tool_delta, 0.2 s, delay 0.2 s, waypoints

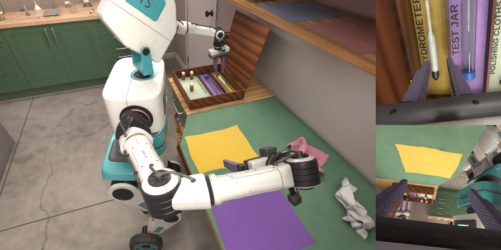R 183 566 481, -22 67 71, -96 0 -30, 128. L 203 733 1390, 9 100 3, -93 9 -35, 36. Base. Camera 812, -1 66 75, 100 1 0

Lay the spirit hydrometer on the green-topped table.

R500500500 L497491508501500504500 B500500500
